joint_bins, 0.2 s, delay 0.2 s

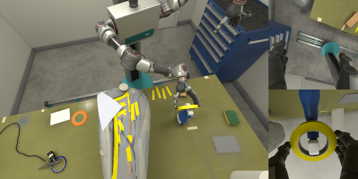R joints 94 -3 -126 76 31 -86 34, 783 -13 196, 89 -36 -28, 38 93 0, 112, tips 0 -65 146, 23 60 148, 0 65 147, -23 62 148. L joints 146 61 -130 85 -67 103 -73, 495 446 391, 0 0 -100, 0 -100 0, 126, tips 0 76 145, 23 -74 147, 0 -74 147, -23 -74 147. Torso joints 685. Base. Camera 970 -405 952, -50 18 -85, 44 90 -7

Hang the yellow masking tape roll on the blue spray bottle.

128 128 128 128 128 128 128 197 128 122 127 128 130 128 128 133 128 128 130 128 128 128 128 128 128 128 128 255 128 128 128 128 128 128 128 128 128 128 128 128 128 128 128 128
